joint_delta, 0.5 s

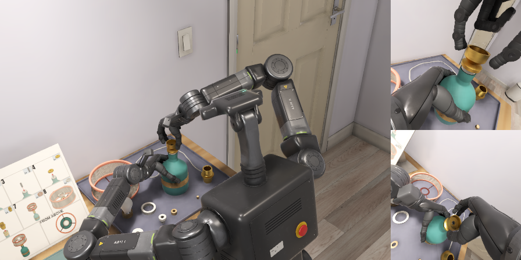R joints 142 25 -104 111 87 -73 81, 494 -25 964, 0 0 -100, 99 11 0, 47, tips 15 16 125, 24 77 126, 7 78 126, -10 40 66, -21 40 59. L joints 80 40 -71 105 97 -38 39, 492 -31 838, -40 -71 -58, -86 50 -2, 96, tips 17 13 122, 22 -105 124, 4 -96 126, -13 -96 122, -28 -97 106. Torso joints 139. Base. Camera -534 694 1910, 63 -51 -58, -65 -76 -3

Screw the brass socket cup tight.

R480533516507497540403491t500505500i500494500m499494500r500500500l500499501 L500497499494503496499488t496495501i499507502m500503500r500501499l500500500
